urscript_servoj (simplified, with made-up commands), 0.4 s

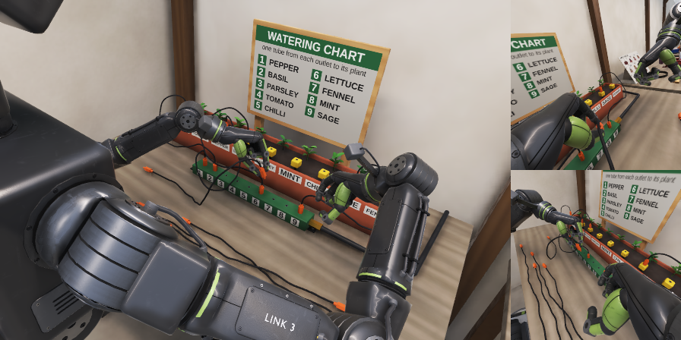R joints 41 50 -16 90 94 -92 -2, 468 -276 189, -34 40 -85, 82 57 -6, 27, tips 16 18 107, 16 75 107, 7 44 74, -10 40 66, -21 39 59. L joints 44 13 -40 96 48 -57 22, 534 -82 175, 3 -56 -83, -80 48 -36, 0, tips 15 -36 124, 16 -57 126, 7 -45 63, -10 -44 56, -22 -42 50. Torso joints 414. Base. Camera -97 -470 664, 70 45 -56, 58 -81 8
right: servoj([0.7165, 0.8687, -0.2783, 1.5625, 1.6370, -1.6028, -0.0333])
right: rq_move(184)
right: set_thumb([0.016, 0.018, 0.107])
right: set_index([0.016, 0.075, 0.107])
right: set_middle([0.007, 0.044, 0.074])
right: set_ring([-0.010, 0.040, 0.066])
right: set_little([-0.021, 0.039, 0.059])
left: servoj([0.7675, 0.2197, -0.6954, 1.6770, 0.8464, -0.9947, 0.3842])
left: rq_move(254)
left: set_thumb([0.015, -0.036, 0.124])
left: set_index([0.016, -0.057, 0.126])
left: set_middle([0.007, -0.045, 0.063])
left: set_ring([-0.010, -0.044, 0.056])
left: set_little([-0.022, -0.042, 0.050])
set_torso([0.414])
set_base([0.000, 0.000, 0.0000])

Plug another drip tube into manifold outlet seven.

right: servoj([0.7083, 0.8823, -0.2693, 1.5562, 1.6417, -1.6043, -0.0466])
right: set_thumb([0.017, 0.018, 0.106])
right: set_index([0.017, 0.076, 0.107])
left: servoj([1.0125, 0.1054, -0.7978, 1.2792, 0.8922, -1.1243, 0.4664])
left: rq_move(255)
left: set_thumb([0.020, -0.065, 0.111])
left: set_index([0.022, -0.028, 0.112])
left: set_ring([-0.010, -0.043, 0.056])
set_base([0.000, 0.000, -0.0001])
